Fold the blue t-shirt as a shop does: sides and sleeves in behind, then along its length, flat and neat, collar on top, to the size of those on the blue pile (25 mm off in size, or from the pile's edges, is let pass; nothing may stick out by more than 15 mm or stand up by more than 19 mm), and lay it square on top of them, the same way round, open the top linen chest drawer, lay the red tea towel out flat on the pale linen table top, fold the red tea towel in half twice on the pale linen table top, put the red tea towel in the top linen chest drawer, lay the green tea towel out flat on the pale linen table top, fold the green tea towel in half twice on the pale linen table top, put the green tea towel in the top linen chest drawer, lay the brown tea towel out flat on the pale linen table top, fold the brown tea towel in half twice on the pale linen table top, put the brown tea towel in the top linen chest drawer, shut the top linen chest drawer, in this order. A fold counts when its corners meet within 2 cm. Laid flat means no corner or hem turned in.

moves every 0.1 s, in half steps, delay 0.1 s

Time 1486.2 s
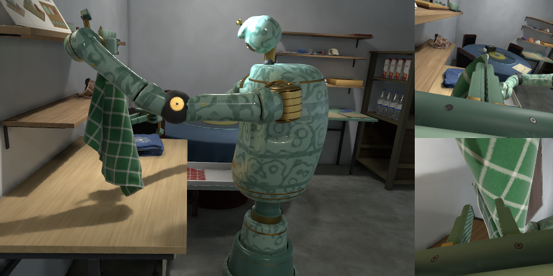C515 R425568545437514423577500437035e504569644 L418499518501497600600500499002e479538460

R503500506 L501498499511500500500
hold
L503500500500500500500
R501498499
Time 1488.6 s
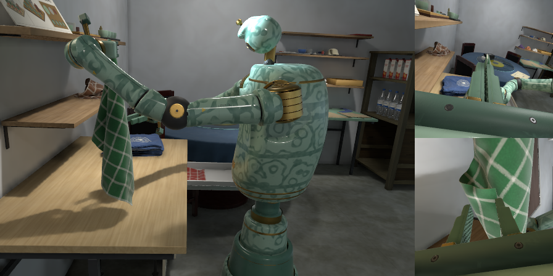C515 R425568546438514423578500438035e504567645 L418499518501491600600500499002e479540460

hold
hold
hold
hold
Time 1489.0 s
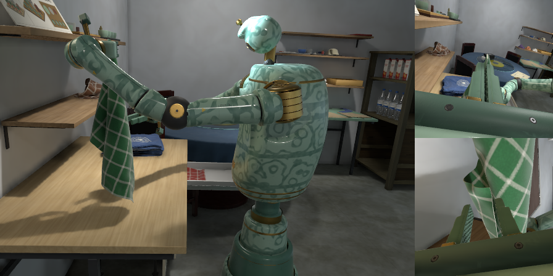C515 R425568546438514423578500438035e504567645 L418499518501491600600500499002e479540460

hold
hold
hold
hold
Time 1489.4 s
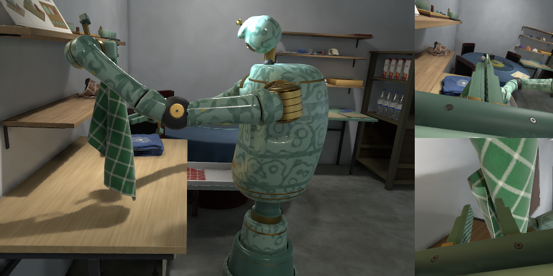C515 R425568546438514423578500438035e504567645 L418499518501491600600500499002e479540460

hold
hold
hold
hold
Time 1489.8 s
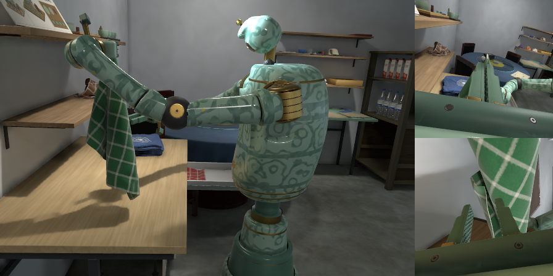C515 R425568546438514423578500438035e504567645 L418499518501491600600500499002e479540460

hold
hold
hold
hold
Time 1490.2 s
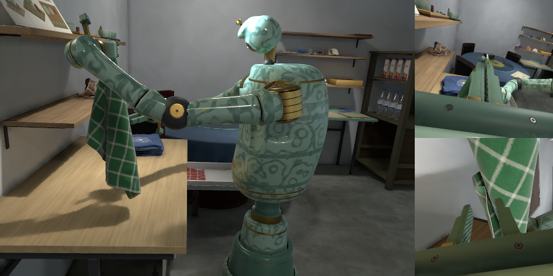C515 R425568546438514423578500438035e504567645 L418499518501491600600500499002e479540460

hold
hold
hold
hold
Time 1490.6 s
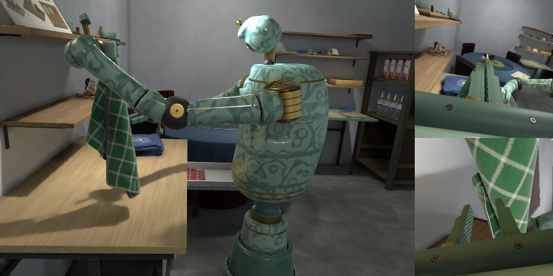C515 R425568546438514423578500438035e504567645 L418499518501491600600500499002e479540460

hold
hold
hold
hold
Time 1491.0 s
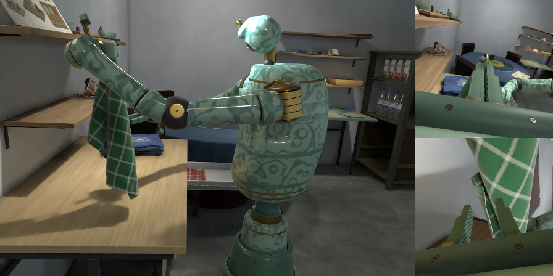C515 R425568546438514423578500438035e504567645 L418499518501491600600500499002e479540460

hold
hold
hold
hold
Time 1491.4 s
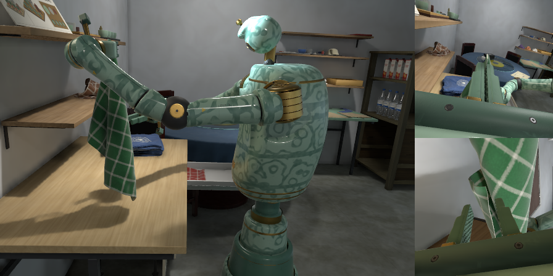C515 R425568546438514423578500438035e504567645 L418499518501491600600500499002e479540460

hold
hold
hold
hold
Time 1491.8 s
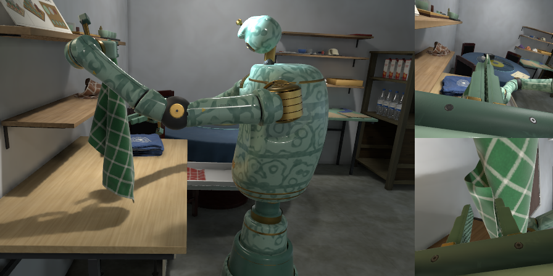C515 R425568546438514423578500438035e504567645 L418499518501491600600500499002e479540460

hold
R503498500 L503502500493500502500
R503498500500502500500 L503504503486500500500
R504498501 L503504503483500500500
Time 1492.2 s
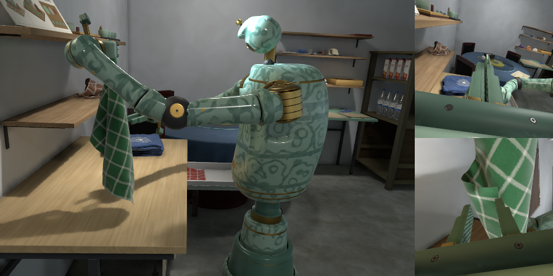C515 R425568546438514423578500437035e504568645 L418499518501495600600500499002e479538459

R504500501500502500500 L503502503483500500500
L503504503483500500500
R503498500500502500500 L503504503482500499500
R504498501499504501500 L504504501482500499500
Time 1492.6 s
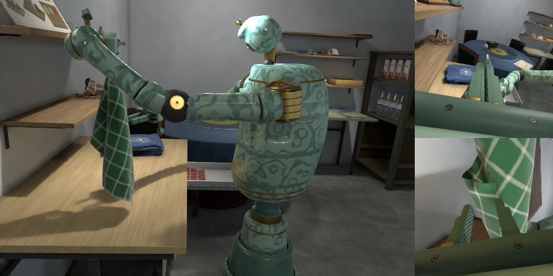C515 R425568546437514424577500436035e505569644 L418500518501507600600500499002e479533459

R504498501499502501497 L504504501483500500500
R504500501500502500500 L504504501483500500500
L501504501483500500500
R503500500500502500500 L501504501482500502500
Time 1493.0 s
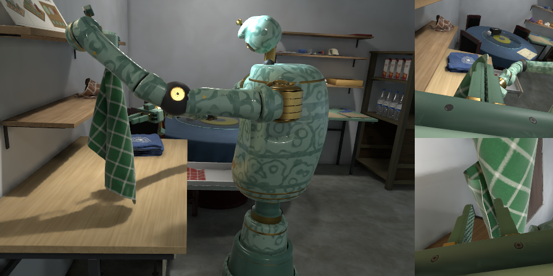C515 R426568546436514425576500435032e506571644 L418501519501520598600500499002e479528460

R503498503 L503504500482500502500
R503498503500502500500 L504504501483500500500
R504498501500504500500 L503504503483500500500
L503504503483502500500
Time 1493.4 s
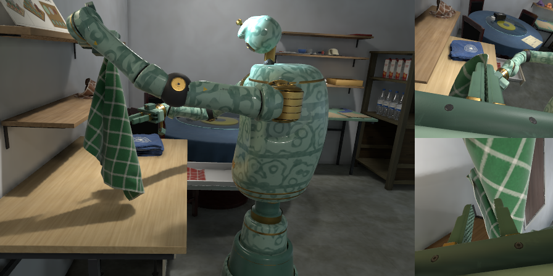C515 R426568547434514426575500434032e507573643 L418503519501532595600500499002e479522461

R503498500500502500500 L503502500483500500500
R501500501500502500500 L503504500482500499500
R504500501500502500500 L503504500483500500500
R504498501500502500500 L503504500483500500500
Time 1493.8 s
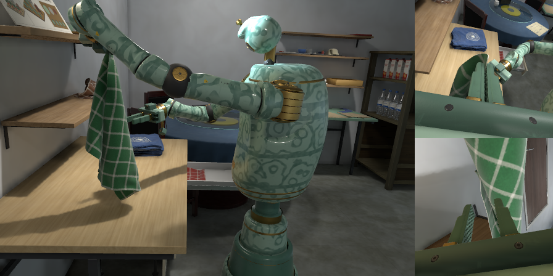C515 R427568547433514427574500432032e507574643 L419504519501544590600500499002e480516464

R503498500500502500497 L503504500482500502500
R503498500 L503502500482500502500
R504500501500502500500 L503504500483500500500
hold
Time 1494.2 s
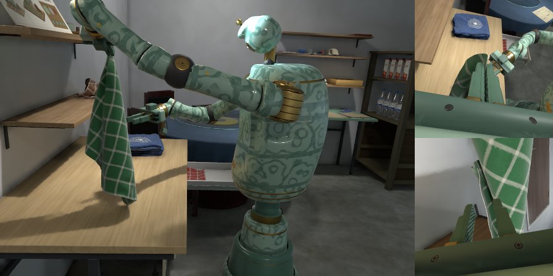C515 R427568547432514428573500432029e508575642 L419505519501555584600500499002e481510467

hold
hold
L501498499500500500500
hold
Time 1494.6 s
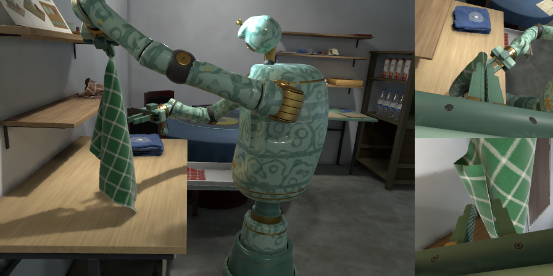C515 R427568547432514428573500431029e508576642 L419505519501557582600500499002e481509468

hold
hold
hold
hold
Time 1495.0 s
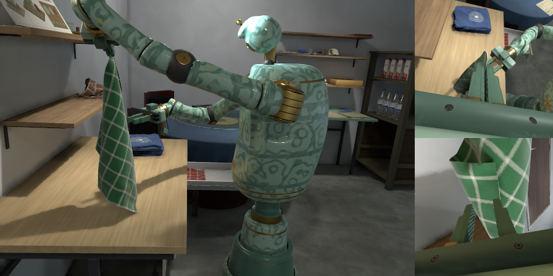C515 R427568547432514428573500431029e508576642 L419505519501557582600500499002e481509468

hold
hold
hold
hold
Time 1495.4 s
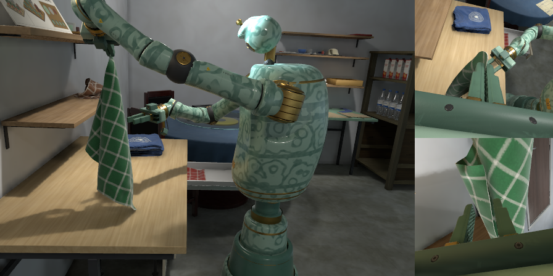C515 R427568547432514428573500431029e508576642 L419505519501557582600500499002e481509468

hold
hold
hold
hold
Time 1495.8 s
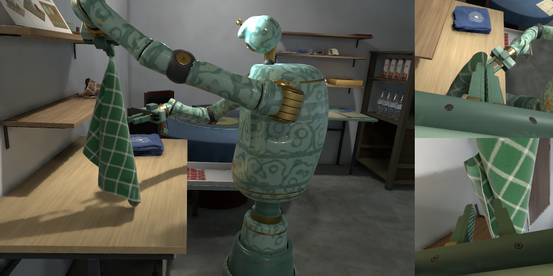C515 R427568547432514428573500431029e508576642 L419505519501557582600500499002e481509468

hold
hold
hold
hold
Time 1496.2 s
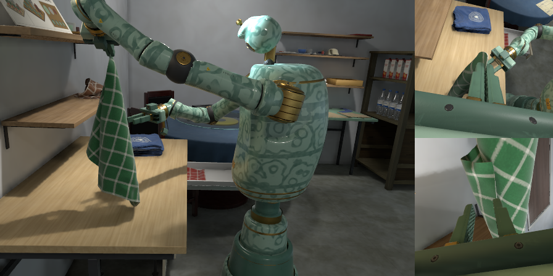C515 R427568547432514428573500431029e508576642 L419505519501557582600500499002e481509468

hold
hold
hold
hold
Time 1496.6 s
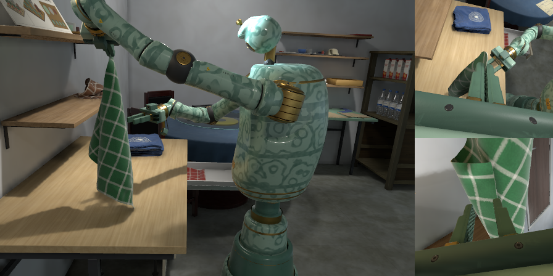C515 R427568547432514428573500431029e508576642 L419505519501557582600500499002e481509468

hold
hold
hold
hold
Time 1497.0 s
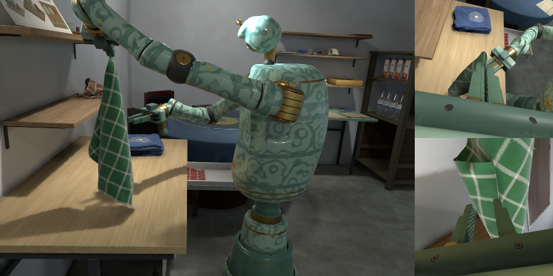C515 R427568547432514428573500431029e508576642 L419505519501557582600500499002e481509468

hold
hold
hold
hold
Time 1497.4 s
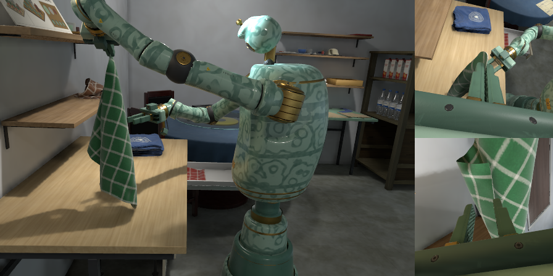C515 R427568547432514428573500431029e508576642 L419505519501557582600500499002e481509468

hold
hold
hold
hold
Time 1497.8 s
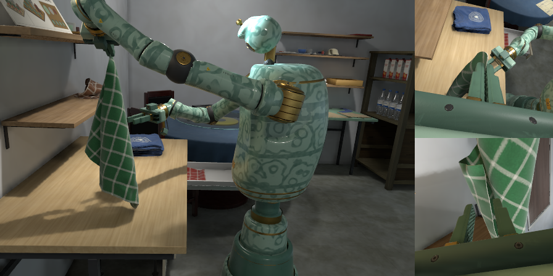C515 R427568547432514428573500431029e508576642 L419505519501557582600500499002e481509468

hold
hold
hold
hold
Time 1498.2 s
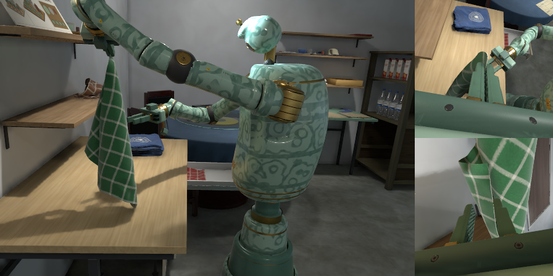C515 R427568547432514428573500431029e508576642 L419505519501557582600500499002e481509468

hold
hold
hold
hold
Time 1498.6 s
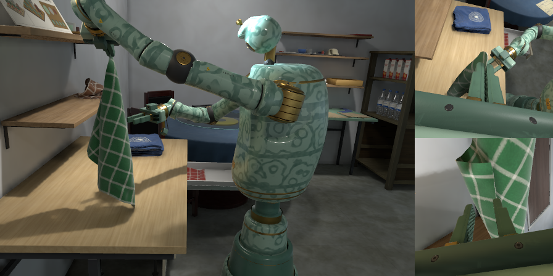C515 R427568547432514428573500431029e508576642 L419505519501557582600500499002e481509468

hold
hold
hold
hold
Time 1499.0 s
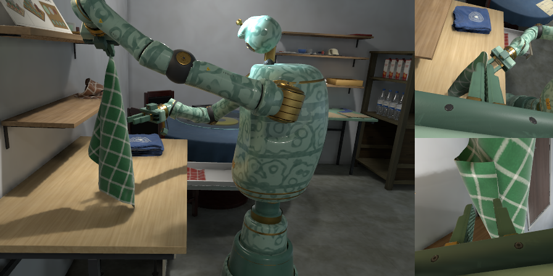C515 R427568547432514428573500431029e508576642 L419505519501557582600500499002e481509468

hold
hold
hold
hold
